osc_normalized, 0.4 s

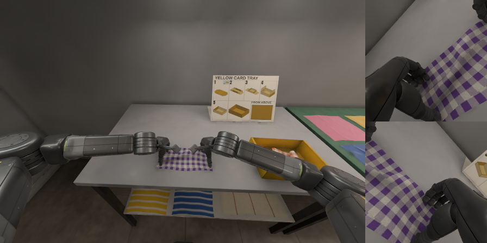R 492 -94 858, 1 0 -100, 98 19 1, 71, tips 11 -10 123, 21 75 125, 4 76 125, -12 76 122, -28 78 109. L 485 107 859, 0 0 -100, -99 16 0, 63, tips 13 2 125, 21 -76 125, 4 -76 125, -13 -76 122, -28 -79 109. Base. Head 2 34. Camera 117 3 1359, 79 3 -62, 4 -100 0

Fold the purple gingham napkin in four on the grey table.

[0.008, 0.016, 0.159, 0.000, 0.002, 0.052, -0.47, 0.000, 0.000, 0.000, 0.000, 0.000, 0.000, 0.000, 0.000, 0.000, 0.000, 0.000, 0.000, 0.000, 0.000, 0.000, -0.008, 0.006, 0.156, 0.000, -0.006, -0.040, -0.33, 0.000, 0.000, 0.000, 0.000, 0.000, 0.000, 0.000, 0.000, 0.000, 0.000, 0.000, 0.000, 0.000, 0.000, 0.000, 0.000, 0.000, 0.000, 0.000, 0.000]
